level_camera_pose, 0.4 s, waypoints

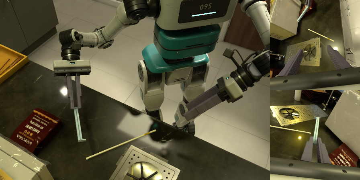R -206 713 541, 14 51 -85, -94 -21 -28, 13. L 180 646 473, -75 64 -17, 27 53 81, 80. Camera 839, 1 76 65, 100 -1 0
R448678385514551415406479472013 L545661368425564483527553581080

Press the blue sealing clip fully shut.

R424680391488555418401496512010
